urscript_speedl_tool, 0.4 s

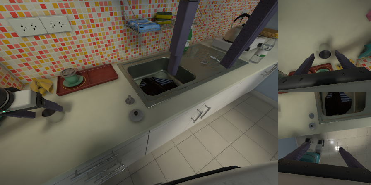R 140 117 202, 0 100 0, 98 0 20, 128. L -390 356 233, -13 91 40, -95 0 -31, 90. Base. Head -12 46. Camera 432, 0 72 70, 100 0 0

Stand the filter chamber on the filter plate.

speedl(in_tool([0.000, 0.000, 0.000, 0.00, 0.00, 0.00]), a=5) # right
rq_move(0) # right
speedl(in_tool([-0.001, 0.002, 0.068, 0.00, 0.00, 0.00]), a=5) # left
rq_move(75) # left
set_base([0.000, 0.000, 0.000])
set_head([0.00, 0.00])
